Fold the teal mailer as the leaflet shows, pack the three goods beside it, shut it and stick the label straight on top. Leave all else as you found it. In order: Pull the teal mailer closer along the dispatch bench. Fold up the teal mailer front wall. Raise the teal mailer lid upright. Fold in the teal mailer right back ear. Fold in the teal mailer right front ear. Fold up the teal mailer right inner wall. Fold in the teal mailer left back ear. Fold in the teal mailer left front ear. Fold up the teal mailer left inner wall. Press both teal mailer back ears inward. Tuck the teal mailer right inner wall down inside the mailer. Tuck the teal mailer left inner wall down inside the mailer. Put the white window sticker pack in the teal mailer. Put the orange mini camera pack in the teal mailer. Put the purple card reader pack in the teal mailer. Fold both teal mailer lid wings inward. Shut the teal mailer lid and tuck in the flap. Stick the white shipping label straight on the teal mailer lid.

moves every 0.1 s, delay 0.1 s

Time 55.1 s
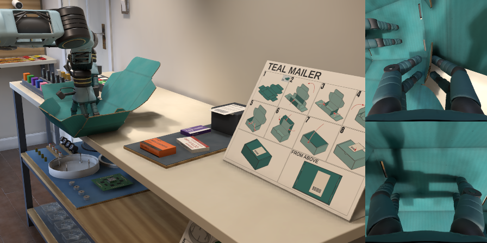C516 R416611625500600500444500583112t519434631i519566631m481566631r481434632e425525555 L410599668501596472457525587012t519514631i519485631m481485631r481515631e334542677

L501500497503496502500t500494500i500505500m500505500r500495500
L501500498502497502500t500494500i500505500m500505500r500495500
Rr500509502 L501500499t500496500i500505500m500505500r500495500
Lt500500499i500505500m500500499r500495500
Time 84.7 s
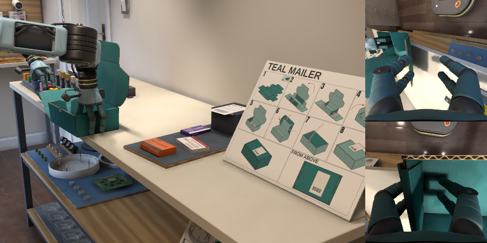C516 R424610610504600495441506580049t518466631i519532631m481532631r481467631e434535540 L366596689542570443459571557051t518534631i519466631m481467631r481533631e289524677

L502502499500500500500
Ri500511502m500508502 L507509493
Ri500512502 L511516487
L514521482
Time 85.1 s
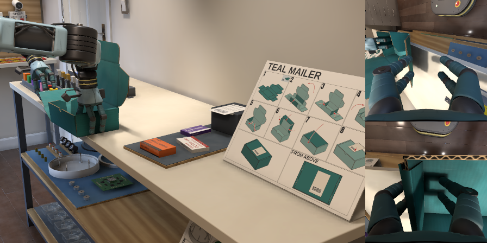C516 R424610610504600495441506580050t518466631i519532631m481533631r481467631e434535540 L367598688542570443459571557051t518534631i519466631m481467631r481533631e290526677

Rm500509501 L515516481
Ri500513501 L515499481504500503500
L515480480507500506500
L515469479510499507500
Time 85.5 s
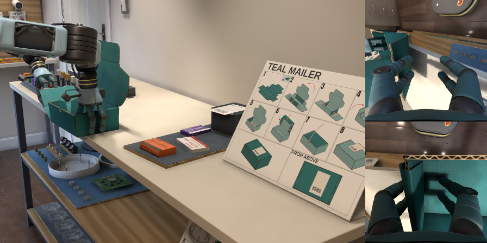C516 R424610610504600495441506580050t518466631i519532631m481533631r481467631e434535540 L371601681541572444458569558051t518534631i519467631m481467631r481533631e290526677

Ri500514501 L515468477510499507500
Rm500509501 L516471475510500507500
L517474472510500508500
Ri500514501m500509501 L517478470510500508500
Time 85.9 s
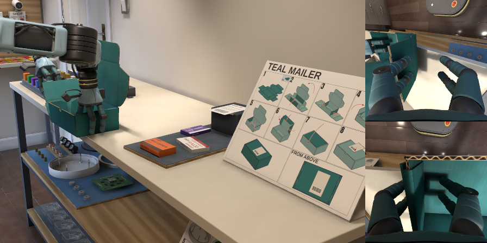C516 R424610610504600495441506580051t518466631i519533631m481534631r481467631e434535540 L376591673535582454452558566051t518534631i519467631m481467631r481533631e289522677

L518482468510500507500
L518486466509500507500
Ri500514501 L518492467508500506500t500503500i500496501m500497500r500503500
L517500471503500503500
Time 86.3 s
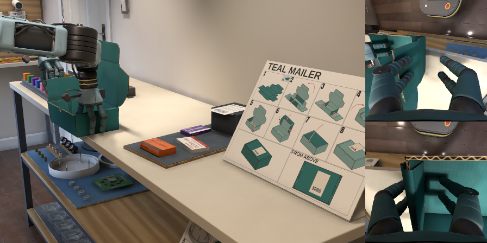C516 R424610610504600495441506580051t518466631i519533631m481534631r481467631e434535540 L382585662527589464447545572051t518534631i519467631m481467631r481534631e293526678

Ri500515501 L516507477498500499500
L515511481495500497500i500497500
Rm500509501 L513513483494500496500i500496500e508507502
L513515483494500495500
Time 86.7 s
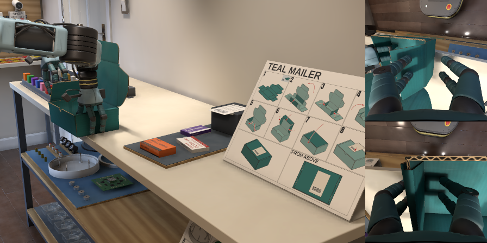C516 R424610610504600495441506580051t518466631i519533631m481534631r481467631e434535540 L387587654527589463447546572055t518536631i519465631m481465631r481536631e297531679

L512518485494500496500
L510520487495500497500i500495500
Ri500516500 L508521490498500499500t500499500i500496500
L506519494504500502500i500498500
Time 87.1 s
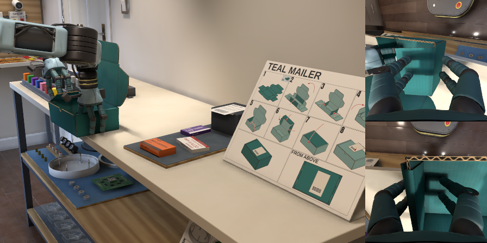C516 R424610610504600495441506580051t518466631i519533631m481534631r481467631e434535540 L391592649531585458450552569058t518536631i519462631m481464631r481536631e299533680

L504517496508500506500i500501500m500501500r500499500
L502516498511500509500t500494499i500510499m500510499r500490499
L502515499512500509500t500488498i500520497m500519497r500481497
L501515501511500508500t500484497i500525495m500525494r500475494
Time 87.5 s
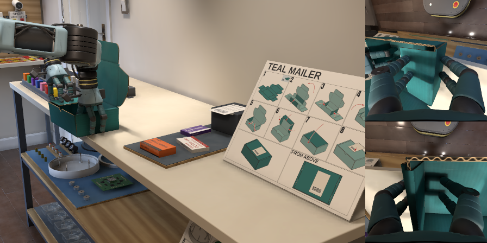C516 R424610610504600495441506580052t518466631i519534631m481535631r481467631e434535540 L392598647525590465447543573051t518533631i519465631m481467631r481533631e304538680

Rm500508501 L500514501510500506500t500492499i500512498m500514497r500486497
L501513500508500504500t500500501i500497501m500501500r500497500
Ri500516501 L501512500507500501500t500503501m500497501
L500511500507499500500
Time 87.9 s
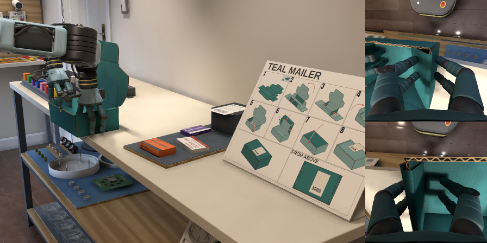C516 R424610610504600495441506580051t518466631i519534631m481534631r481467631e434535540 L391602648519595477444530577033t518526630i519477630m481478629r481524629e308540680

L499509501508499500500i500498500
L498507502509499500500i500501500m500501500
L498506503510499501500t500493499i500509498m500509498r500491498
Rm500507502 L498505503510499501500
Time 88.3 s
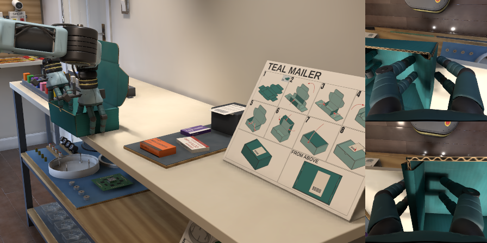C516 R424610610504600495441506580052t518466631i519534631m481535631r481467631e434535540 L391604648520597486443523579038t518527630i519473630m481475630r481524630e308541680

L498505503510499501500i500509499m500509499r500492499
L498504503510499501500t500494499i500509498m500510498r500492498
Ri500515502 L498503503509499500500t500494499i500509498m500511498r500491498
L498503503509499500500t500493499i500510498m500511498r500490498
